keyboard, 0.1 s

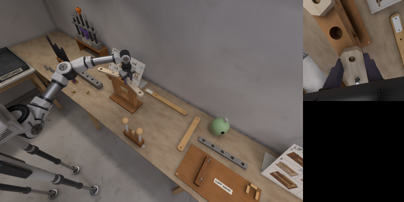R -145 757 767, 0 100 -1, 77 0 64, 39. Base. Camera 1050, 4 79 61, 100 -5 0

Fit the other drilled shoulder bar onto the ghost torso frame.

> f1 z15
